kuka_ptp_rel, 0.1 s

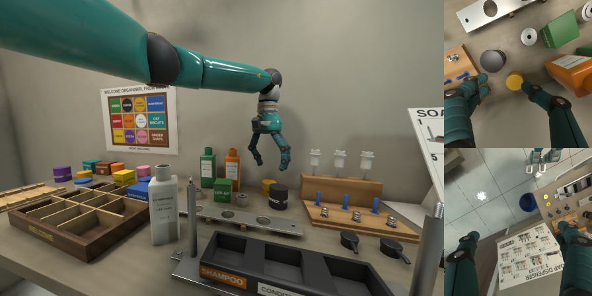R joints 136 69 -92 67 118 -115 -61, 476 -305 427, 0 0 -100, 0 100 0, 126, tips 0 -75 146, 12 74 147, -12 74 147. L joints 97 50 -77 59 -84 90 118, 606 248 114, -2 1 -100, 2 100 1, 55, tips 0 14 145, 12 -58 147, -12 -58 147. Torso joints 469. Base. Head 40 8. Camera 179 59 220, 76 64 -14, 64 -77 0

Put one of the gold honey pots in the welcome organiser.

R: PTP_REL {A1 -0.03, A2 -0.01, A3 -0.01, A4 -0.04, A5 -0.01, A6 0.01, A7 -0.05}
L: PTP_REL {A1 -0.09, A2 -1.84, A3 -0.23, A4 -2.87, A5 -0.20, A6 -0.25, A7 -0.06}
L: GRIP(54.5)
